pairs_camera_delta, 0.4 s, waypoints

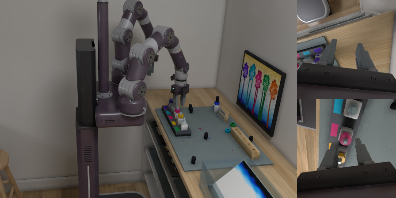R 171 32 1914, -4 92 40, 81 -20 54, 41. L 10 -170 2146, -4 92 40, 28 -37 88, 46. Base. Camera 898, 4 -92 -40

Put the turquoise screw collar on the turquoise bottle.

R: position x=+146 y=+52 z=-37 rotation rx=-2.8 ry=-7.0 rz=-5.5 grip=+9 | L: position x=+0 y=+0 z=+0 | base forward=+0 left=+0 turn_left=+0.0
